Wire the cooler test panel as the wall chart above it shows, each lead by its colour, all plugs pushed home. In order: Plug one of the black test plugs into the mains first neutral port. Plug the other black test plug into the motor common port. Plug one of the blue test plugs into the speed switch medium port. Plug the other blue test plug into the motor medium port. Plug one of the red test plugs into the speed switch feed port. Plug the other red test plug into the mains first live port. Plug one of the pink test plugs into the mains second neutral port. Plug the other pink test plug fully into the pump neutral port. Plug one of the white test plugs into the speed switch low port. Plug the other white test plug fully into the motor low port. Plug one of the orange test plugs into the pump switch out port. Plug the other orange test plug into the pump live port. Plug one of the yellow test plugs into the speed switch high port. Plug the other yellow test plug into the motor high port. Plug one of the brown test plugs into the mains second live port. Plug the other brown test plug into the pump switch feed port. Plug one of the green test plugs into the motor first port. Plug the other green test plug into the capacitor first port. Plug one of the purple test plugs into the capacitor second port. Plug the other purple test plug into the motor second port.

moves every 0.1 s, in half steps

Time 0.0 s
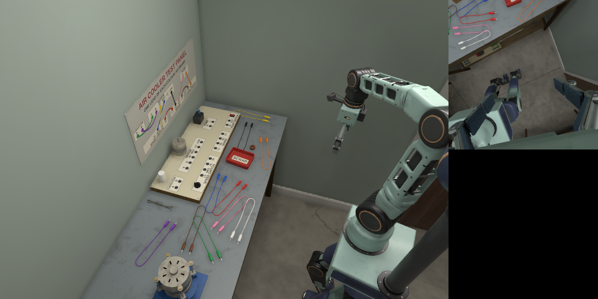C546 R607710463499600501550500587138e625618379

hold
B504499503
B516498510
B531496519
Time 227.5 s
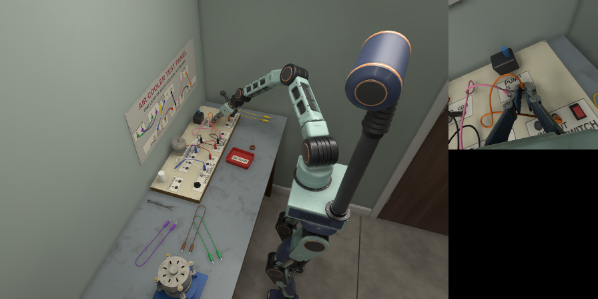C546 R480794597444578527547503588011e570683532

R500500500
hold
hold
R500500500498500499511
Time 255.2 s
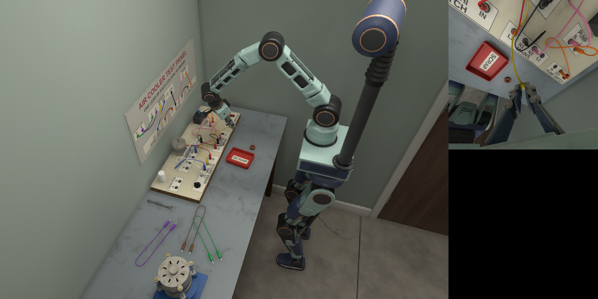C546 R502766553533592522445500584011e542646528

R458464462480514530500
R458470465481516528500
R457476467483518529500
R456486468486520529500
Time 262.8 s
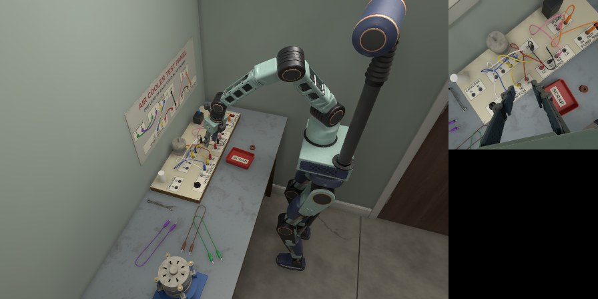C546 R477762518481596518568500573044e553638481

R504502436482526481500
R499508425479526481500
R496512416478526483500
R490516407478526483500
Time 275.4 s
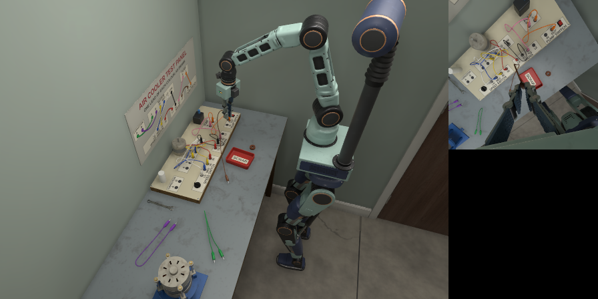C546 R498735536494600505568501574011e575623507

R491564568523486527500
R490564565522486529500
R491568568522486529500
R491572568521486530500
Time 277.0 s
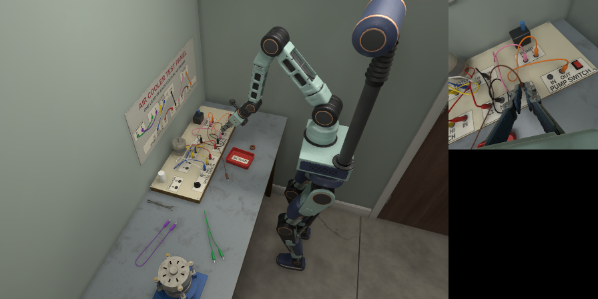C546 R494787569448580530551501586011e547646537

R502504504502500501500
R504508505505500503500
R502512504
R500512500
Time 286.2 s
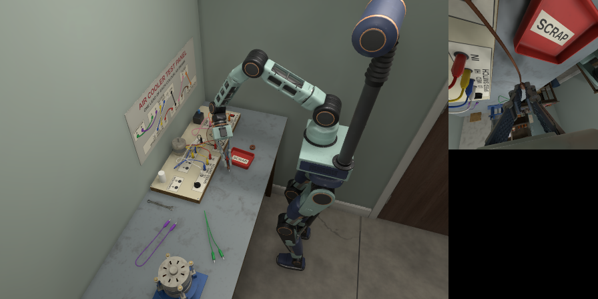C546 R498788508517569430597501525011e528669535

R520456557529484507500
R521468562531482508500
R520472564532482509500
R521474562531482511500
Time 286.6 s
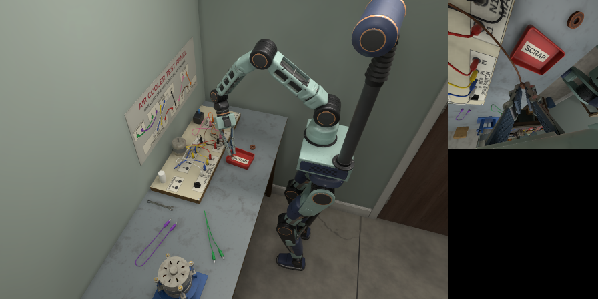C546 R503780521519584450593501537011e535654528

R521472562533482512500
R520472564532484514500
R520472564532484514500
R517474564531482515500
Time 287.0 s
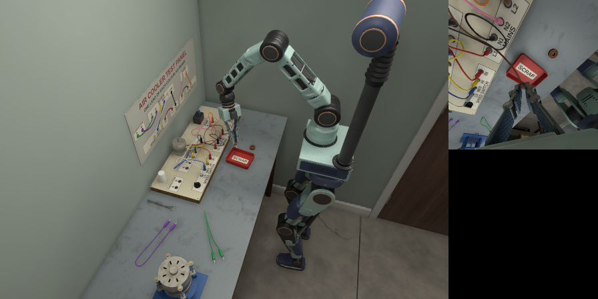C546 R507774535514595473588501548011e544643522

R514478562531484515500
R512480565529484517500
R507482565529484517500
R503486567528486519500
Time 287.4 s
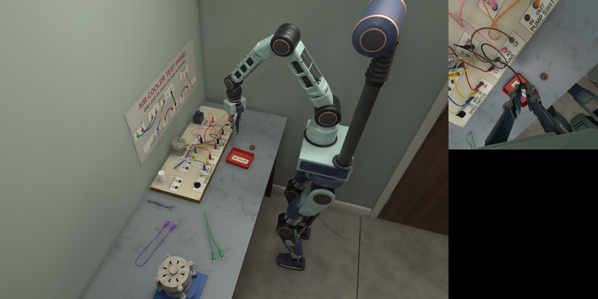C546 R509770549502600495581501559011e553635518

R501490568528486519500
R497494570527486520500
R492496569528486523500
R490498570528488523500
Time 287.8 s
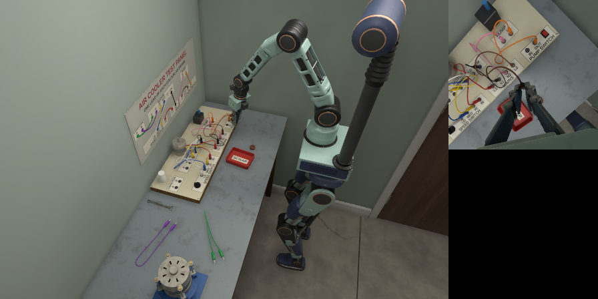C546 R508768564486598515574501567011e559631518

R487500570527488525500
R484502571527488525500
R484506571526488527500
R485516567524488525500
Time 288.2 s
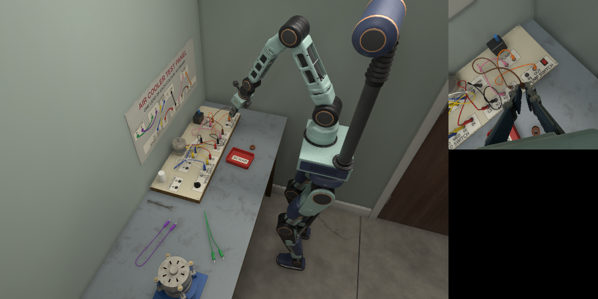C546 R505769580466589532568500573011e562631527

R483530561522488524500
R481552543517490521500
R482570524511494517500
R486568510507496512500
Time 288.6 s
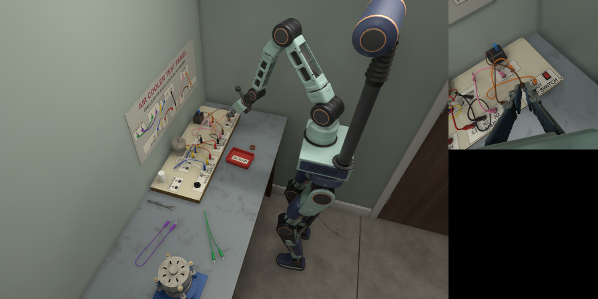C546 R501781588453579539563500577011e559641545

R492552504
R497528501
R498508499500500500500
hold
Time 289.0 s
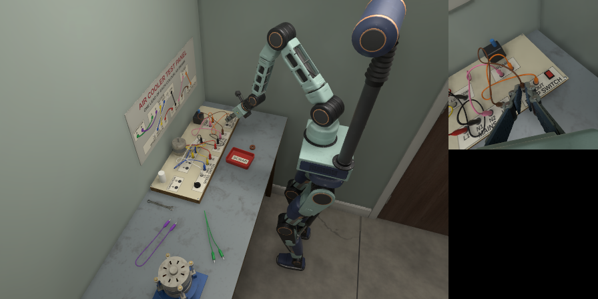C546 R501786589451578539563500578011e555647550

hold
R502504501502500501500
R502508501503500499500
R500512500503500499500
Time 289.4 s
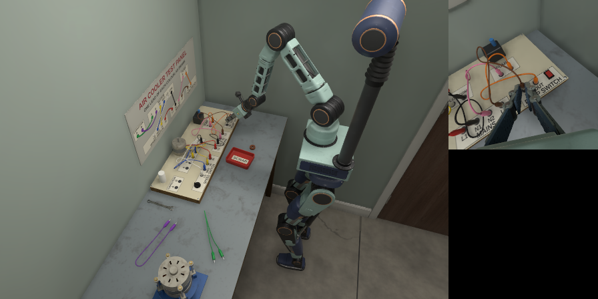C546 R501787589451578540563499578011e554648550

R500512500503500499500
R502510501503500499500
R502510501
R500512500
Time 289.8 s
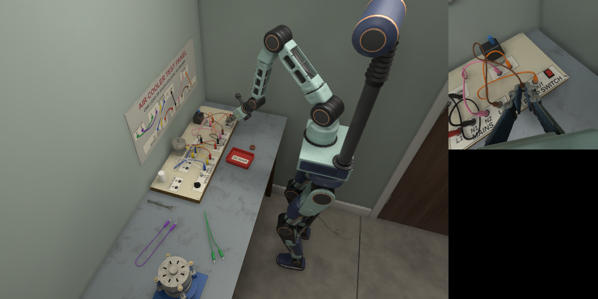C546 R501790589451577541563498578011e552650550

R498512499
hold
hold
hold
R501510498
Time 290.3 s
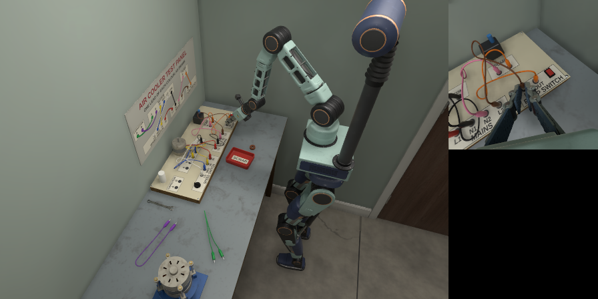C546 R501791589451577541563498578011e551651551

R503516499
R503520499
R504520498
R504524498
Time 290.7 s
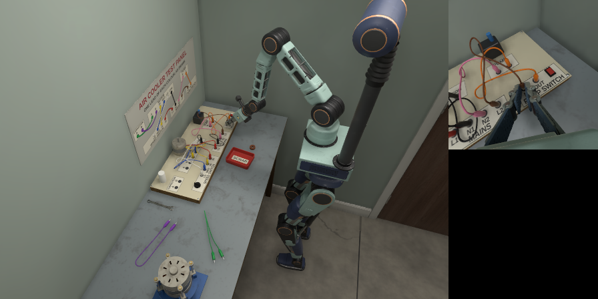C546 R501793588450576542563498578011e550653552

R505526496
R507524497
R507524497
hold
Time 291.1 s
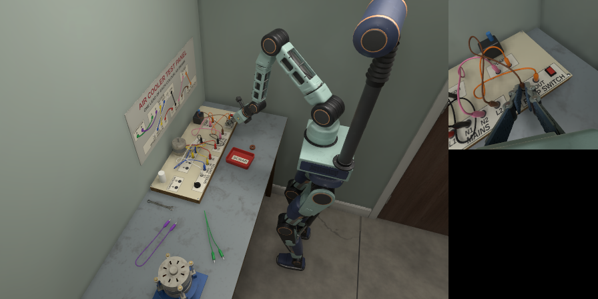C546 R501794589449575543563498578011e549655553

R504524498
hold
R504524498
hold
R506522499
R504514498
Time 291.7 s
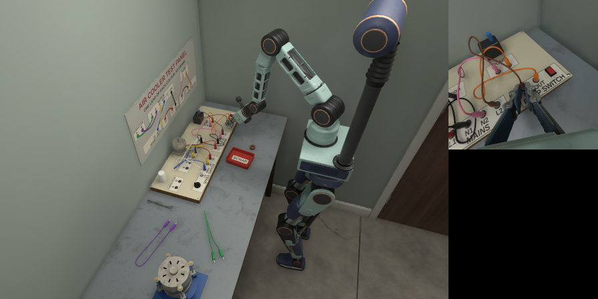C546 R501794589449575542563498578011e549655553

R503504499
R503500499
R503496499
hold
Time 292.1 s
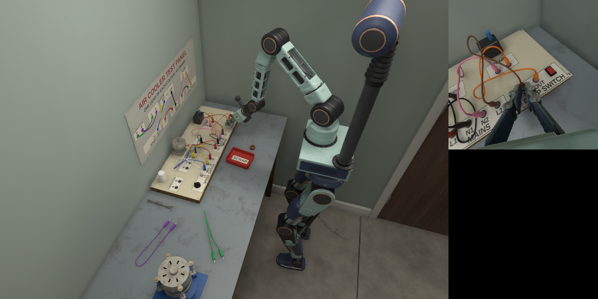C546 R501794589451577541563498578011e550653552

hold
R503496499500500500511
hold
hold
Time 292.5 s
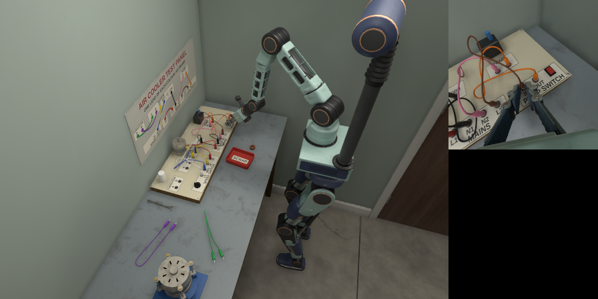C546 R501793589451577541563498578022e550653552

hold
R501488498
R507466493
R515444488
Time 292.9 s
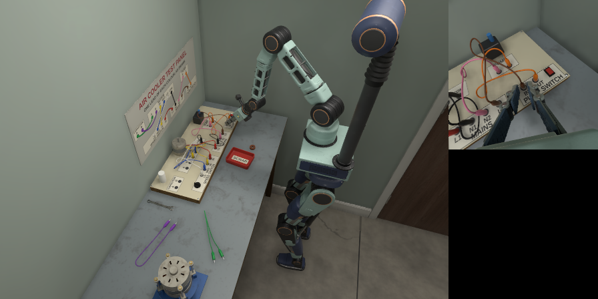C546 R502790588451577541563498578022e552650550

R519430486
R524428475496502495500
R533436457492504487500
R541454438483506482500
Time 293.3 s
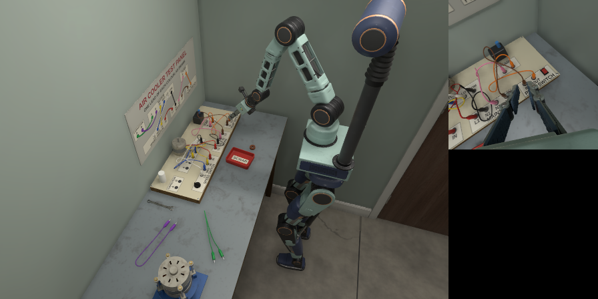C546 R507775582455580539564498577022e562635538

R547476426477508477500
R548490421474510473522
R542494415474510473500
R534494410476508475500
